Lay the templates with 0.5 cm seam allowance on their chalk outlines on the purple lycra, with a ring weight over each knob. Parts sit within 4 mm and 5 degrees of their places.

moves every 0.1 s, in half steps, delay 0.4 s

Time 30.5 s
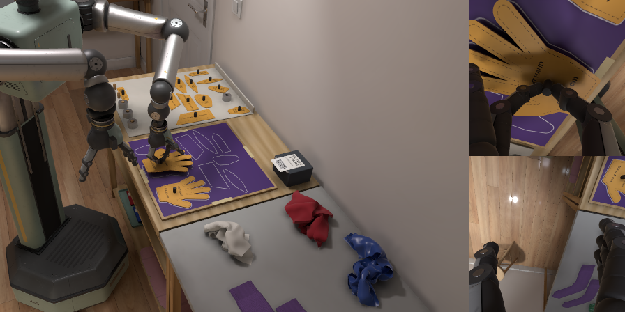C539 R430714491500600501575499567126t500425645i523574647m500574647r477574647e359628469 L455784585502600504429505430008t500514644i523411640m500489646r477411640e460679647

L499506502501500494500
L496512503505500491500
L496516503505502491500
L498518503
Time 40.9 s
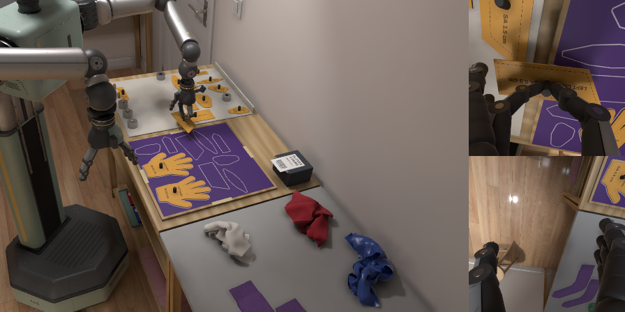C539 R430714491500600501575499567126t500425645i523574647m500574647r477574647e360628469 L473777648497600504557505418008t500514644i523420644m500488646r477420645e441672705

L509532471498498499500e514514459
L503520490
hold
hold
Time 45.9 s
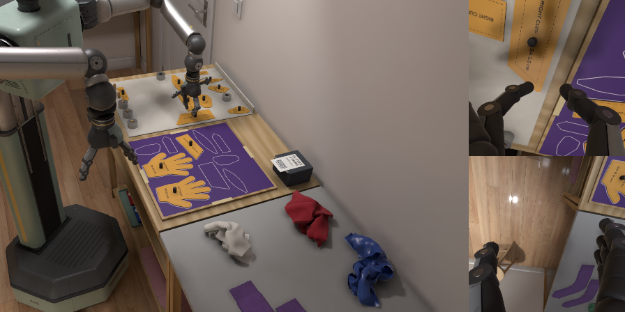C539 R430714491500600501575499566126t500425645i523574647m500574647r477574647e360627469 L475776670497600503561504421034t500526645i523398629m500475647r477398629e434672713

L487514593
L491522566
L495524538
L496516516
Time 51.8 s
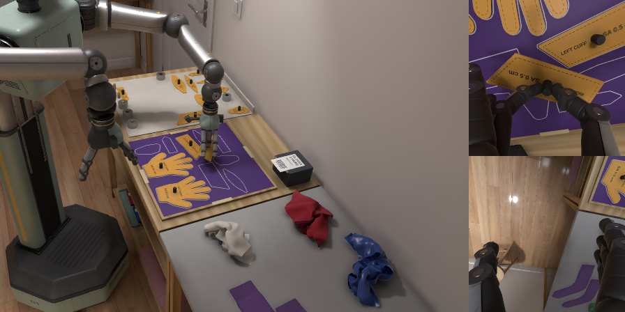C539 R430714491500600501575499567126t500425645i523574647m500574647r477574647e360627469 L499777606500600496481504598008t500514645i523413641m500488646r477422645e458683665

L506530473
L502518492
L499504502
hold
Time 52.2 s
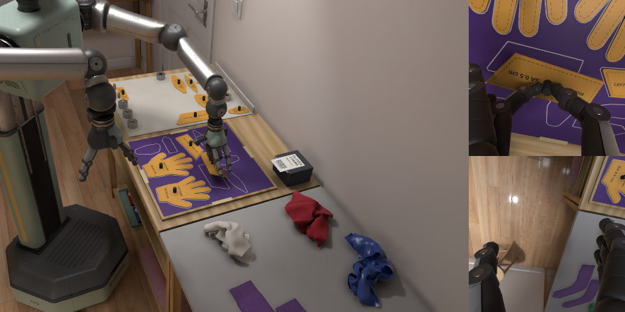C539 R430714491500600501575499567126t500425645i523574647m500574647r477574647e360627469 L506779583502600497439504579008t500514645i523413641m500488646r477422645e458683638

hold
hold
hold
L497498505
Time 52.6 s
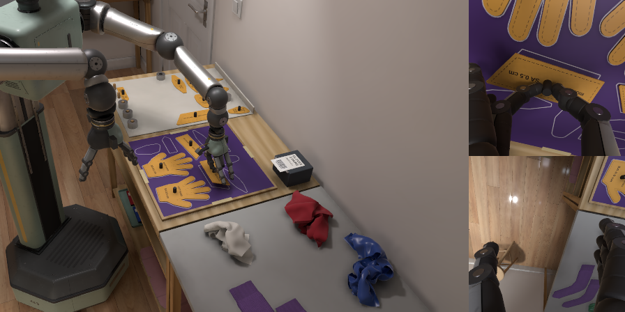C539 R430714491500600501575499567126t500425645i523574647m500574647r477574647e360627469 L507783579502600497436504576008t500514645i523413641m500488646r477422645e456686630

L498498508
hold
L497498505
hold
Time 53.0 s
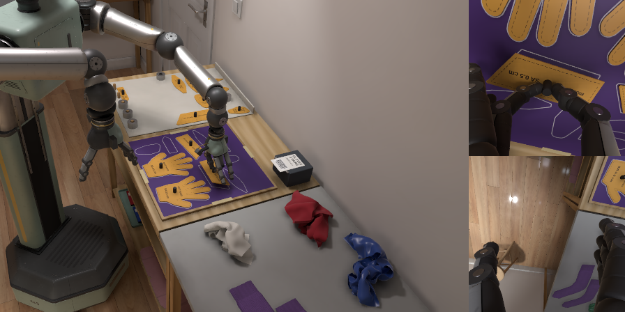C539 R430714491500600501575499567126t500425645i523574647m500574647r477574647e360627469 L507783579502600497436504576008t500514645i523413641m500488646r477422645e456686631

hold
L496506503
L495514504
L495518504
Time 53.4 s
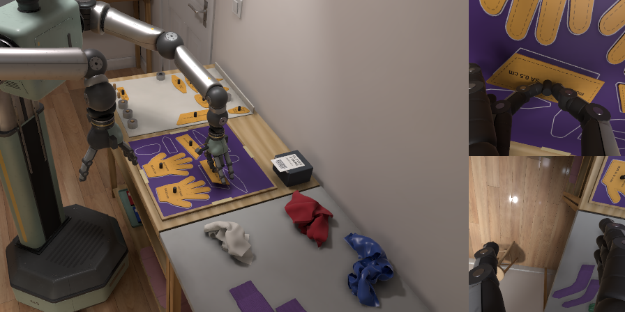C539 R430714491500600501575499567126t500425645i523574647m500574647r477574647e360627469 L507783580503600497436504577008t500514645i523413641m500488646r477422645e456686631

L498518503
L497514501
L497508501
hold
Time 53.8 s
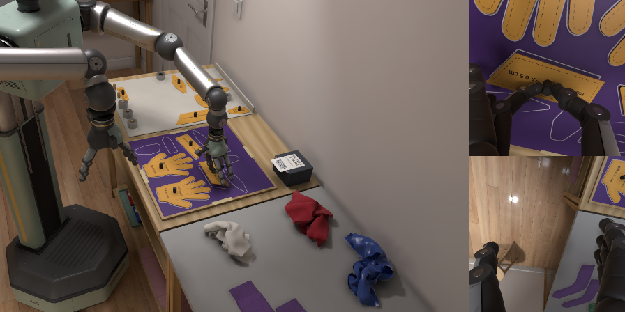C539 R430714491500600501575499567126t500425645i523574647m500574647r477574647e360627469 L506786580502600497436504576008t500514645i523413641m500488646r477422645e456687631

hold
hold
Lt500490496m500514494
Lt500497499i500499500m500505498
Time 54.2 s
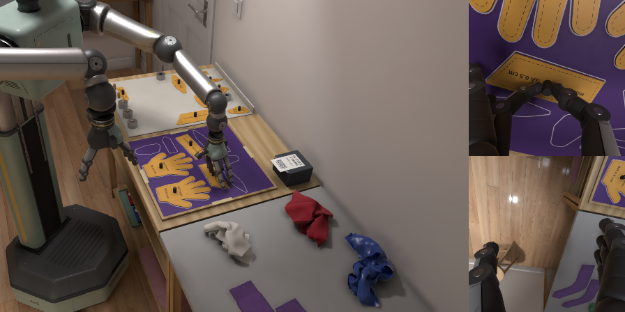C539 R430714491500600501575499567126t500425645i523574647m500574647r477574647e360627469 L507788580502600497436504576008t500514645i523413641m500488646r477422645e455689630

Lt500501500m500499500
hold
Lt500501500i500500501
Lt500501500i500502501m500499500
Lt500503500i500501500m500497500
Lt500504500m500496500
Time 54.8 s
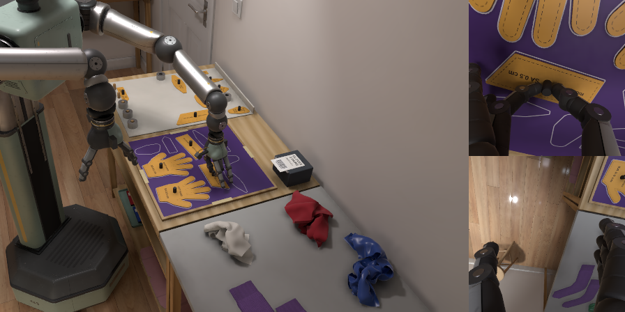C539 R430714491500600501575499567126t500425645i523574647m500574647r477574647e360627469 L506788580503600497436504577011t500515645i523413641m500487647r477422645e455689630

Li500496497r500498499
Lt500502500i500487492r500487493
Li500489493r500486492
Li500485489r500486492
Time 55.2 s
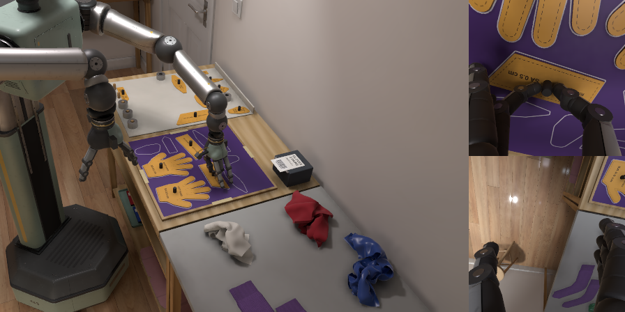C539 R430714491500600501575499567126t500425645i523574647m500574647r477574647e360627469 L507789580502600497436504577015t500517645i523417644m500485647r477422645e455689630

Li500492494r500488491
Lr500490492
Li500496497r500493494
L496494503t500501500i500496496m500498500
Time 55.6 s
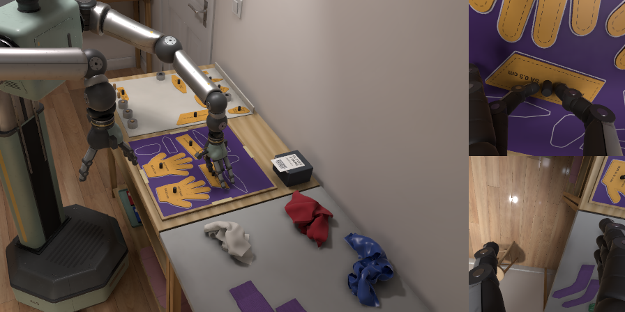C539 R430714491500600501575499567126t500425645i523574647m500574647r477574647e360627469 L507789580502600497436504577020t500520645i523409639m500482647r477410639e455689630

L496480503t500505500i500496496m500495500r500498498
L496464507t500507500i500496496m500493500
L494454522r500499499
L489454544
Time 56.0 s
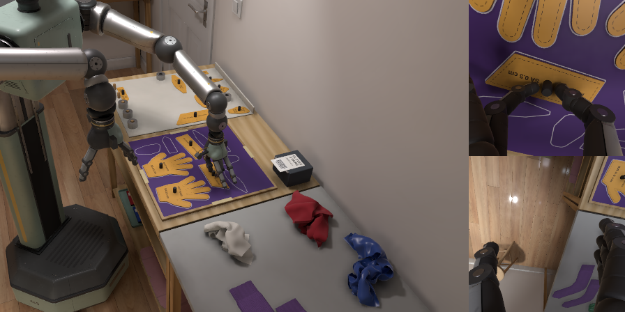C539 R430714491500600501575499567126t500425645i523574647m500574647r477574647e360627469 L506789580502600497436504577020t500520645i523402633m500482647r477399631e455689630

L483464580e517474597
L476476613e512464621
L471488628
L470496627
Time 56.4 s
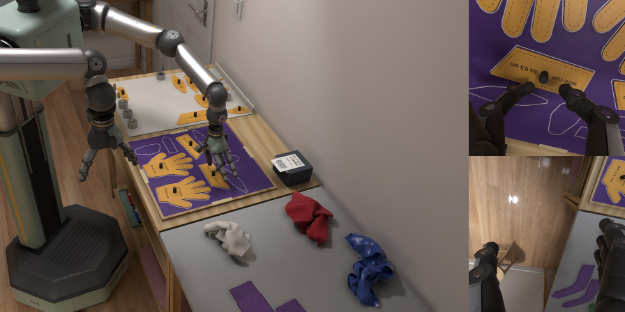C539 R430714491500600501575499567126t500425645i523574647m500574647r477574647e360627469 L506781583503600497436504577032t500525645i523398629m500476647r477398629e457685635

L471500628
L472498627
L472498624e464488601
L472500624
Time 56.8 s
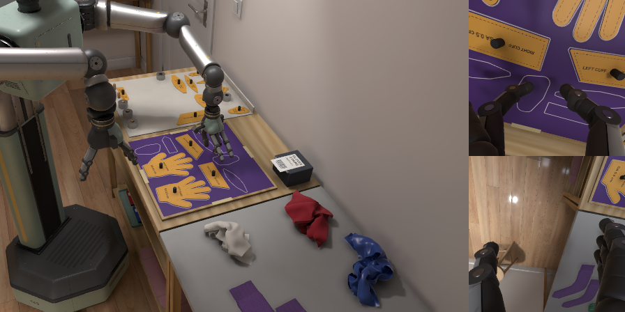C539 R430714491500600501575499567126t500425645i523574647m500574647r477574647e359628469 L501777607503600497436505576034t500526645i523398629m500475647r477398629e459679661

L472498627
L471500628500502500500
L472498627
L473498625
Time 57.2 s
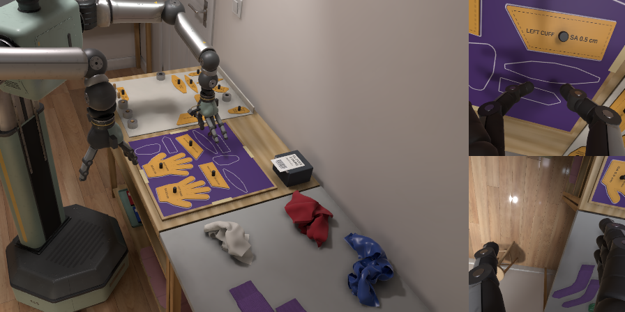C539 R430713491500600501575499567126t500425645i523574647m500574647r477574647e360627469 L495777634503600497436504577034t500527645i523398629m500475647r477398629e452677687

L473498625
L472498624
L472498627
L473498625
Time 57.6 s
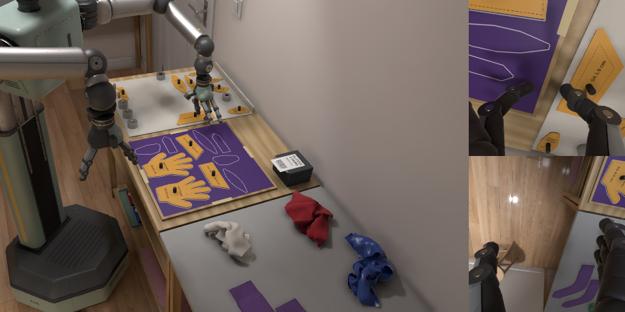C539 R430714491500600501575499567126t500425645i523574647m500574647r477574647e360627469 L489777663503600496437505577034t500527645i523398629m500475647r477398629e439676709

L471500626
L471500626
L473498625501502498500
L473498625
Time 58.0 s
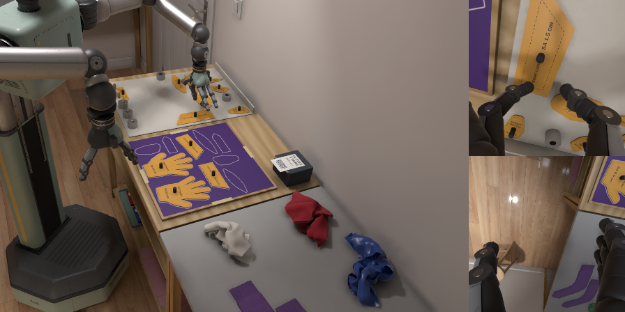C539 R430714491500600501575499567126t500425645i523574647m500574647r477574647e360627469 L483777691503600496437505577034t500527645i523398629m500475647r477398629e423675723

L472498624
L473498622
L474504612
L477512597
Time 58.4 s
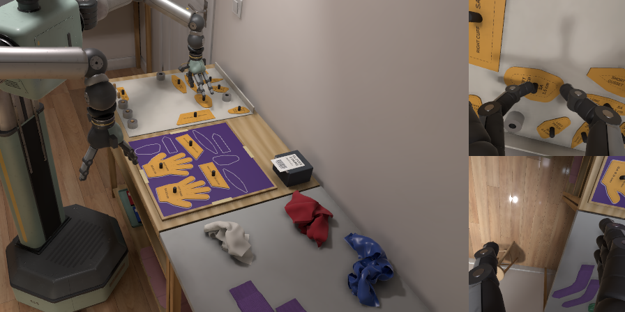C539 R430713491500600501575499567126t500425645i523574647m500574647r477574647e360627469 L477777719503600496437505578034t500527645i523398629m500475647r477398629e410674730

L483522571
L491526541
L496516516
L495504504
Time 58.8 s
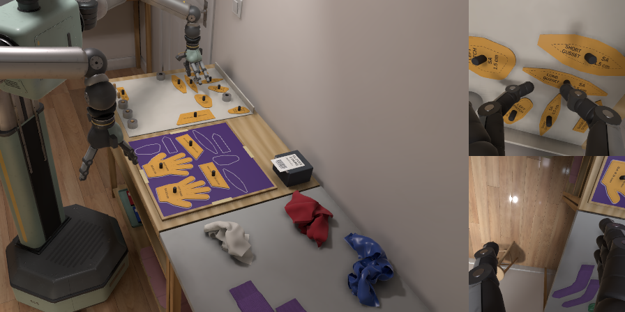C539 R430713491500600501575499567126t500425645i523574647m500574647r477574647e360627469 L471778745503600496437505578034t500527645i523398629m500475647r477398629e404673733

L497498498
hold
hold
hold
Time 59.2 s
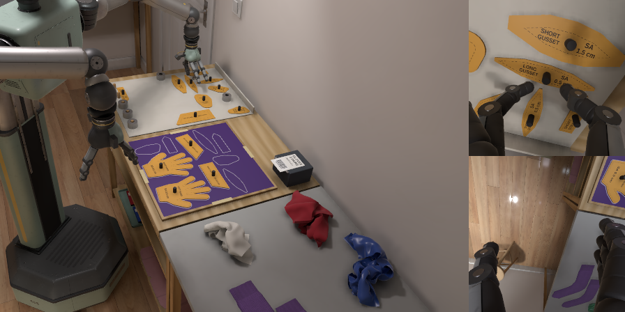C539 R430714491500600501575500567126t500425645i523574647m500574647r477574647e360627469 L470783753503600496437505578034t500527645i523398629m500475647r477398629e406675732

L499498497
L498496495
L498496495
hold
hold
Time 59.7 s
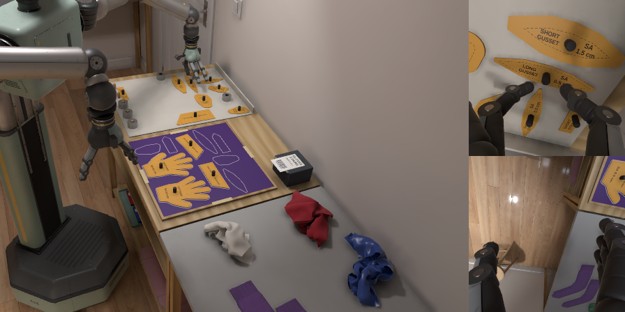C539 R430714491500600501575500567126t500425645i523574647m500574647r477574647e360627469 L470783753503600497437505578034t500527645i523398629m500475647r477398629e406675732

L498510499t500499500m500501500
L498522499500502500500t500496500m500505500
L499526497t500495500
L497524498t500495500m500506500
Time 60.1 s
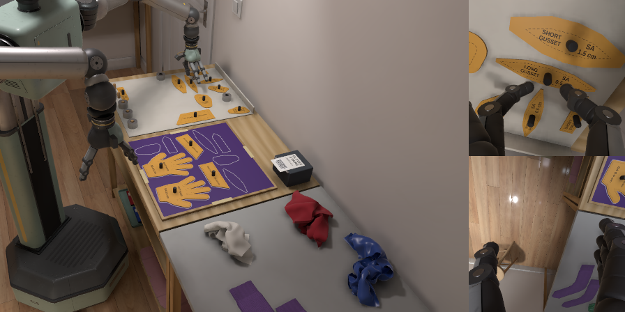C539 R430714491500600501575500567126t500425645i523574647m500574647r477574647e360627469 L470783753503600497437505578034t500527645i523398629m500475647r477398629e406674732

L498518499500500500500t500495500m500506500
L498510499t500495500m500506500
Lt500495500m500506500
Lt500495500m500506500
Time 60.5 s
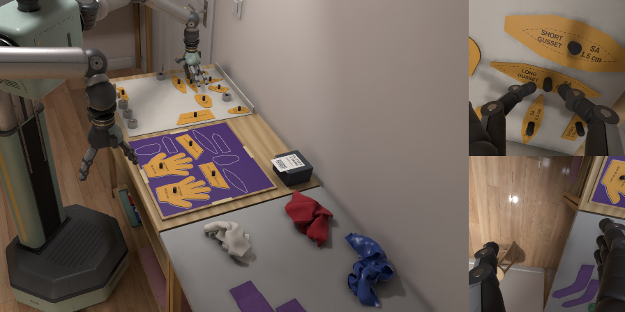C539 R430714491500600501575500567126t500425645i523574647m500574647r477574647e360627469 L470788752503600496438505578027t500523645i523398629m500479647r477398629e408676731

Lt500495500m500506500
Lt500495500m500506500
Lt500497499i500500501m500506498r500500501
Lt500493497i500503503m500513494r500503503
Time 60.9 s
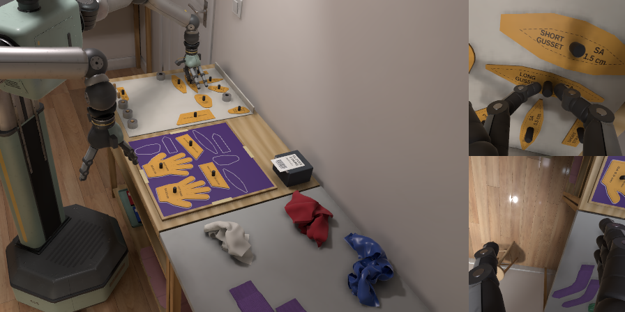C539 R430714491500600501575500567126t500425645i523574647m500574647r477574647e360627469 L470790752503600496438504578014t500518645i523398629m500486647r477398629e410677730

Lt500488494i500506505m500519489r500506505
Li500506505m500519490r500506505
Lt500486494i500506505m500520490r500506505
Li500506505r500506505
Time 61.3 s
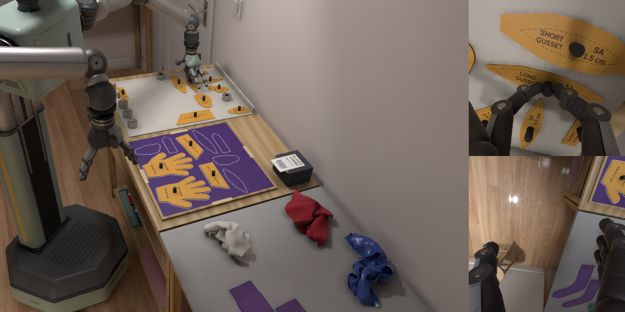C539 R430714491500600501575499567126t500425645i523574647m500574647r477574647e360627469 L470790752503600496438504578010t500516645i523398629m500488648r477398629e410677730

Li500507505r500507505
Lt500487495i500507505r500507505
hold
Li500505503r500505503
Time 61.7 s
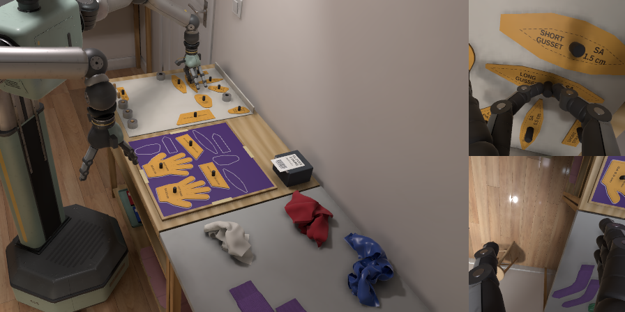C539 R430714491500600501575500567126t500425645i523574647m500574647r477574647e360627469 L470790752503600496438504578008t500515645i523404635m500490646r477404635e410677730

hold
hold
L496480500i500502501r500502501
L497462498
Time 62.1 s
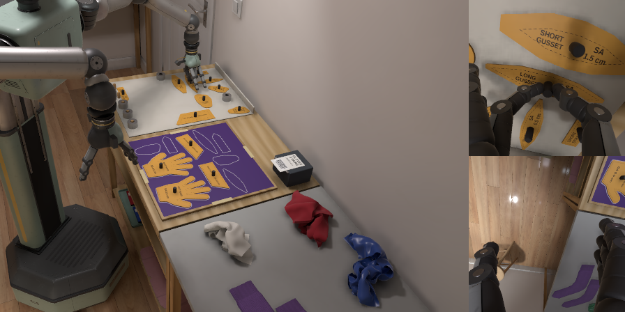C539 R430714491500600501575500567126t500425645i523574647m500574647r477574647e360627469 L470790752503600496438504578008t500515645i523411640m500490646r477411640e410677730

L498454495i500503501m500519491r500502501
L502452485
L509458452500498500500i500503501r500502501
L514466418i500504502r500502501
L520478392500496500500
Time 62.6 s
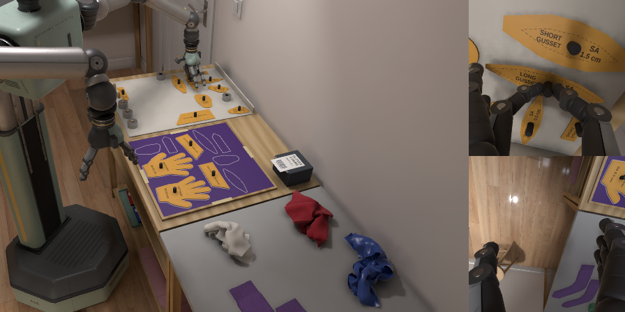C539 R430714491500600501575500567126t500425645i523574647m500574647r477574647e360627469 L470786753503600496438504578008t500515645i523416642m500490646r477415642e408675731

L522490379500494500500
L522496375499494502500r500502501
L522498375499494502500
L523498378500494500500
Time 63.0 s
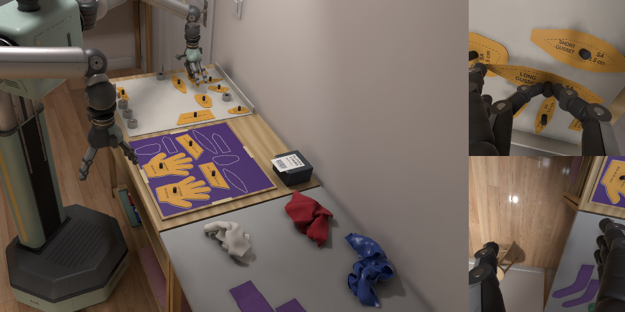C539 R430713491500600501575500567126t500425645i523574647m500574647r477574647e360627469 L472778743503600497437504578008t500515645i523419644m500489646r477417643e404673733

L521498377500492500500
L521496377498492499500
L519496376498492499500e563504462
L521498377499494502500e572506449
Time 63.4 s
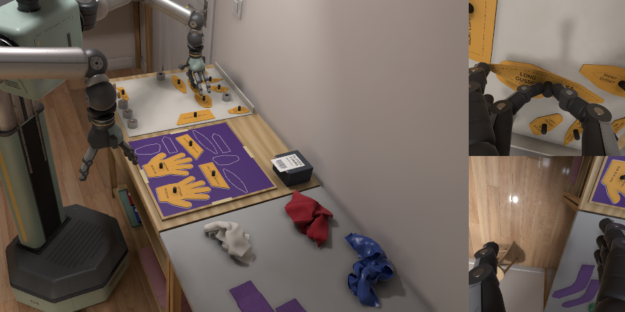C539 R430714491500600501575500566126t500425645i523574647m500574647r477574647e360627469 L478776716503600497434504575008t500515645i523422645m500489646r477419644e410674730

L524496376500494500500
L520500374500492500500
L522498375498492499500
L523498378500494500500
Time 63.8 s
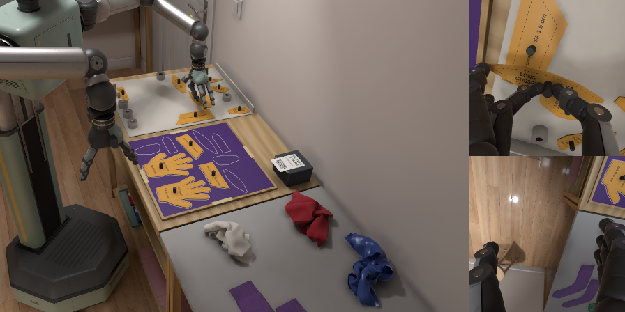C539 R430714491500600501575500567126t500425645i523574647m500574647r477574647e360627469 L483777689503600497429504571008t500515645i523422645m500489646r477419644e422676724

L521500381500496500500
L518506391500496500500e556510417
L514516405e547512421
L510526437498498499500e531516441
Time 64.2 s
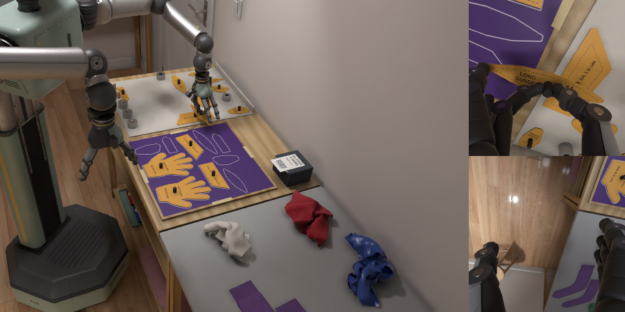C539 R430714491500600501575500567126t500425645i523574647m500574647r477574647e360627469 L489776661503600497426504567008t500515645i523422645m500489646r477419644e437679710

R497498501 L504532468
L501520489
L498506499
hold
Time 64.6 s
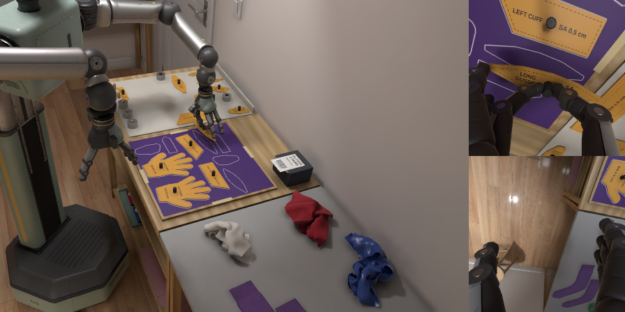C539 R430714491500600501575499567126t500425645i523574647m500574647r477574647e360627469 L493778637503600497424504564008t500515645i523422645m500489646r477419644e449682693

hold
hold
hold
L499498502
